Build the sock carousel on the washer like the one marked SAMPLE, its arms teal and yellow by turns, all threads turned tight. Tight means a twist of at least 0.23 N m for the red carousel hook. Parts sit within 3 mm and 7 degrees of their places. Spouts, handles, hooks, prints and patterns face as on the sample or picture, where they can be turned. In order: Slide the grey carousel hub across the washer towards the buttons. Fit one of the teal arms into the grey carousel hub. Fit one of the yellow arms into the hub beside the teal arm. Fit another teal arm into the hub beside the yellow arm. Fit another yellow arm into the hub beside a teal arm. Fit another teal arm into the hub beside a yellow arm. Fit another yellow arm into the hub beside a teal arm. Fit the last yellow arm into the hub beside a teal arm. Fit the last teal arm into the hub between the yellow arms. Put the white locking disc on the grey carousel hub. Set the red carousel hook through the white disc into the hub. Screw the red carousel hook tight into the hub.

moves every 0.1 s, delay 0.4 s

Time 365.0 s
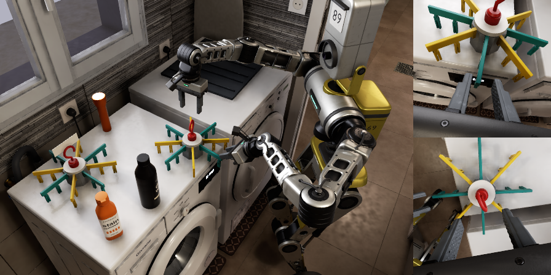C544 R489693490499600500413499549059e537661538 L518728468440566545560500580030e572677376

L496505504
hold
hold
L500500500500500500487
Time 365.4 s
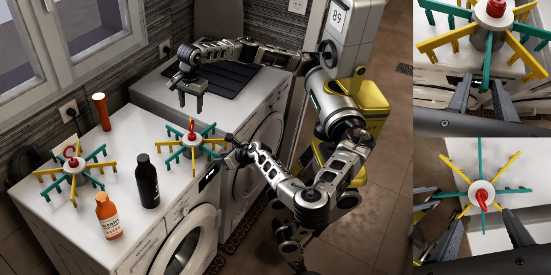C544 R489693490499600500413499549059e537661538 L514735470443566548564500577030e569680377

hold
hold
hold
L500500500500500500495
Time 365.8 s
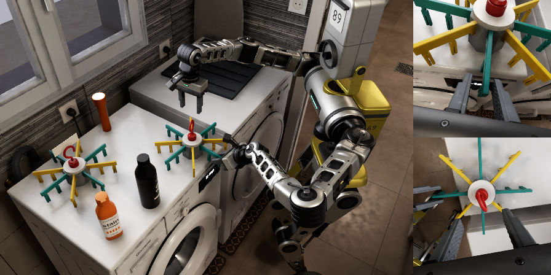C544 R489693490499600500413499549059e537661538 L513736471443566548565500576030e568681378

hold
L500500500500500500496
hold
hold
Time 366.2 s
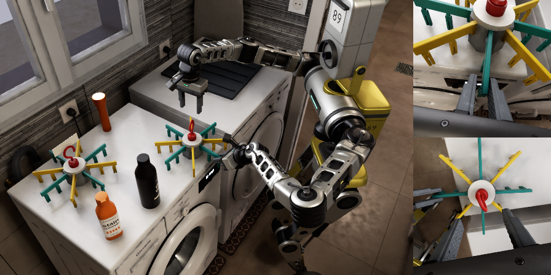C544 R489693490499600500413499549059e537661538 L513736471443566548565500576012e568681378

hold
hold
hold
L500500500500500500526
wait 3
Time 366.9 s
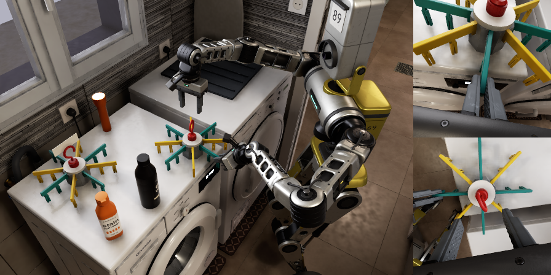C544 R489693490499600500413499549059e537661538 L513736471443566548565500576008e568681379

L501497499
L503492497
L507484494
L510477492
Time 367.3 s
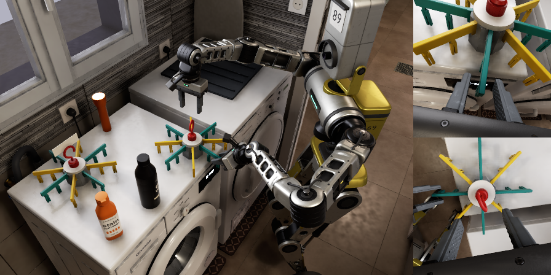C544 R489693490499600500413499549059e537661538 L513736471443566548565500576034e568681379

L512472490
L512471489
L511475491
L508482494
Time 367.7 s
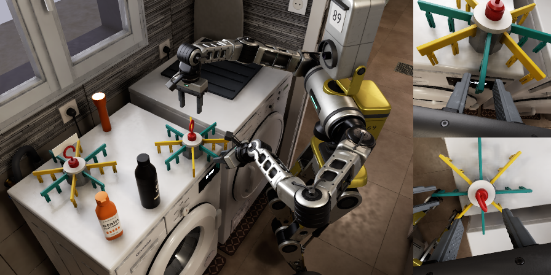C544 R489693490499600500413499549059e537661538 L515732469443566548565500576034e570679377

L505489496
hold
hold
hold
